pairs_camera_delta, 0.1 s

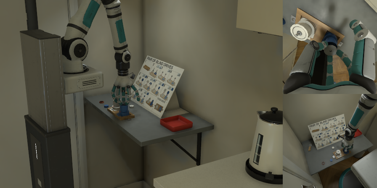R -98 37 2137, 1 95 30, 6 30 -95, 37, tips 0 -23 150, 82 -27 147, 16 23 149, -16 23 149, -38 -13 147. Base. Camera 792, -1 -95 -31

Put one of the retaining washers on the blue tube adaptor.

position x=-1 y=+6 z=+3 rotation rx=+0.1 ry=+0.0 rz=+0.0 grip=-15 thumb thumb_x=+0 thumb_y=+4 thumb_z=-1 index index_x=+0 index_y=+0 index_z=+0 middle middle_x=-2 middle_y=-2 middle_z=-2 ring ring_x=+2 ring_y=-2 ring_z=-1 little little_x=+0 little_y=+0 little_z=+0 | base forward=+0 left=+0 turn_left=+0.0
